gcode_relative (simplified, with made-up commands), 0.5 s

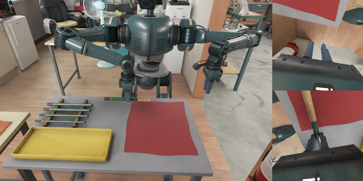R 326 -98 60, -1 -1 -100, 100 3 -1, 17. L 321 298 135, -1 0 -100, -100 0 1, 26. Base. Camera 1064 -5 595, -84 -6 -55, -7 100 0

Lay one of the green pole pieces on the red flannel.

T1 G91 G1 X4.0 Y125.2 Z-5.4 A0.2 B0.2 C-0.7 S11.1
